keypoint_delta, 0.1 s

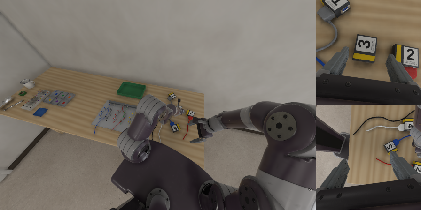R 200 605 228, -42 90 9, 1 -9 100, 94. L 203 856 558, 28 75 59, 90 0 -43, 86. Base. Camera 1720, 0 82 58, 100 0 0

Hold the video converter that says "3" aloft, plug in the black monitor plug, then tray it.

R500500500500500500500500500 L500499501
